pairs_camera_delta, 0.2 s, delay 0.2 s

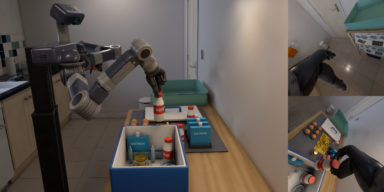R 61 -12 1113, 32 92 21, 18 -28 95, 26, tips 15 26 124, 23 67 125, 6 66 125, -10 42 56, -22 41 51. L -389 -199 2058, 4 96 26, -58 24 -78, 96, tips 15 12 123, 21 -106 124, 4 -106 125, -13 -107 122, -28 -104 102. Base. Camera 612, -4 -96 -27

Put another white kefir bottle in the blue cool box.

R: position x=+24 y=+44 z=-84 rotation rx=-0.4 ry=+0.1 rz=+0.1 grip=-15 thumb thumb_x=+3 thumb_y=+27 thumb_z=-9 index index_x=-2 index_y=-14 index_z=-4 middle middle_x=+0 middle_y=-14 middle_z=-5 ring ring_x=+0 ring_y=+0 ring_z=+0 little little_x=+1 little_y=-1 little_z=+1 | L: position x=+0 y=+0 z=+0 | base forward=+0 left=+0 turn_left=+0.0
